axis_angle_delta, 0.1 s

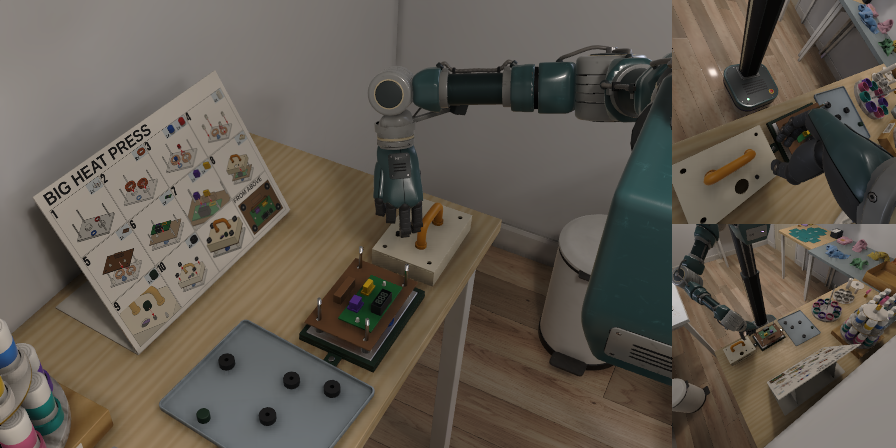R 454 -329 125, 7 -22 -97, -50 83 -23, 28, tips 15 25 124, 24 68 125, 6 68 125, -10 40 66, -21 39 60. Base. Camera 73 631 1024, 35 -66 -66, -88 -47 -1

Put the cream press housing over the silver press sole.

position: -0.4 -1.2 -0.1; rotation: -0.07 0.09 0.99 10.1; gripper: 2.8; thumb: 0.0 0.0 0.0; index: 0.0 0.0 0.0; middle: 0.0 0.0 0.0; ring: 0.0 0.0 0.0; little: 0.0 0.0 0.0
base: 0.0 0.0 0.0
